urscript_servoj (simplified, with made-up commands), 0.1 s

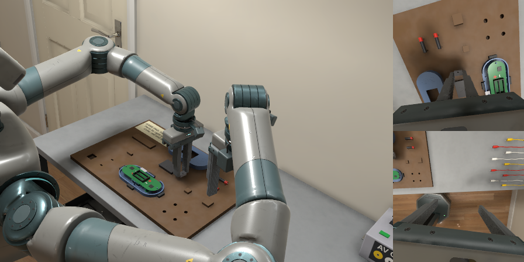R joints 123 66 -91 119 -63 108 -123, 443 -367 278, 0 0 -100, 0 -100 0, 128. L joints 96 21 -101 96 -85 81 -11, 608 51 38, 0 0 -100, -100 -9 0, 25. Torso joints 594. Base. Camera -91 -901 945, 52 66 -54, 81 -58 6
right: servoj([2.1439, 1.1444, -1.5905, 2.0749, -1.1066, 1.8848, -2.1386])
right: rq_move(0)
left: servoj([1.6813, 0.3681, -1.7582, 1.6708, -1.4835, 1.4108, -0.1916])
left: rq_move(204)
set_torso([0.594])
set_base([0.000, 0.000, 0.0000])

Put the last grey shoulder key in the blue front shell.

left: servoj([1.7039, 0.3701, -1.7427, 1.6741, -1.4602, 1.4338, -0.2180])
left: rq_move(209)
set_base([0.000, 0.000, -0.0004])
